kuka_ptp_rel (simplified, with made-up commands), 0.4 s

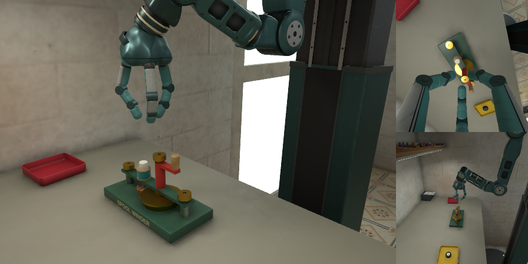R joints -4 -1 117 -28 -87 -138, 409 -29 199, 0 0 -100, -73 69 0, 29, tips 0 -23 152, 19 11 153, -20 11 152. Torso joints 834. Base. Camera 612 503 340, -49 -82 -31, -86 51 0

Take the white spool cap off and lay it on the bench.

PTP_REL {A1 0.18, A2 0.08, A3 -0.12, A4 0.08, A5 0.10, A6 -0.13}
SET_base({forward 0.0, left 0.0, turn_left 1.93})
